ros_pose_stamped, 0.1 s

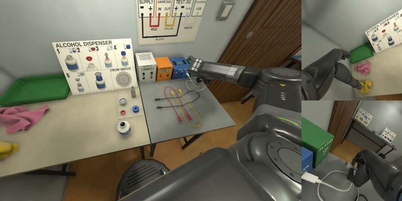R 452 -606 36, 10 -22 -97, -21 -96 20, 3, tips 18 34 105, 19 58 108, 7 45 63, -10 43 56, -22 42 51. L 461 383 480, 0 0 -100, -100 0 0, 96, tips 15 12 123, 21 -106 124, 4 -106 125, -13 -107 122, -28 -104 102. Base. Head -24 48. Camera 101 -32 514, 55 -27 -79, -40 -92 3
right_pose: {position: {x: 0.4519, y: -0.6061, z: 0.0359}, orientation: {x: 0.988, y: -0.099, z: 0.059, w: 0.106}}
right_gripper: {position: 0.0026}
right_thumb: {thumb_x: 0.0177, thumb_y: 0.0340, thumb_z: 0.1054}
right_index: {index_x: 0.0185, index_y: 0.0584, index_z: 0.1082}
right_middle: {middle_x: 0.0066, middle_y: 0.0449, middle_z: 0.0628}
right_ring: {ring_x: -0.0102, ring_y: 0.0426, ring_z: 0.0559}
right_little: {little_x: -0.0218, little_y: 0.0416, little_z: 0.0514}
left_pose: {position: {x: 0.4610, y: 0.3829, z: 0.4796}, orientation: {x: 0.707, y: -0.707, z: 0.001, w: 0.001}}
left_gripper: {position: 0.0960}
left_thumb: {thumb_x: 0.0150, thumb_y: 0.0120, thumb_z: 0.1231}
left_index: {index_x: 0.0211, index_y: -0.1057, index_z: 0.1242}
left_middle: {middle_x: 0.0040, middle_y: -0.1062, middle_z: 0.1253}
left_ring: {ring_x: -0.0125, ring_y: -0.1069, ring_z: 0.1215}
left_little: {little_x: -0.0281, little_y: -0.1044, little_z: 0.1022}
base: {forward: 0.0000, left: 0.0000, turn_left: 0.000}
head: {pan: -0.414, tilt: 0.838}

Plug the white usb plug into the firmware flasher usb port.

right_pose: {position: {x: 0.4601, y: -0.6079, z: 0.0356}, orientation: {x: 0.989, y: -0.093, z: 0.044, w: 0.110}}
right_gripper: {position: 0.0000}
right_thumb: {thumb_x: 0.0198, thumb_y: 0.0524, thumb_z: 0.0969}
right_index: {index_x: 0.0234, index_y: 0.0367, index_z: 0.0904}
right_middle: {middle_x: 0.0066, middle_y: 0.0450, middle_z: 0.0627}
right_ring: {ring_x: -0.0103, ring_y: 0.0428, ring_z: 0.0556}
right_little: {little_x: -0.0211, little_y: 0.0407, little_z: 0.0522}
left_pose: {position: {x: 0.4610, y: 0.3830, z: 0.4796}, orientation: {x: 0.707, y: -0.707, z: 0.002, w: 0.001}}
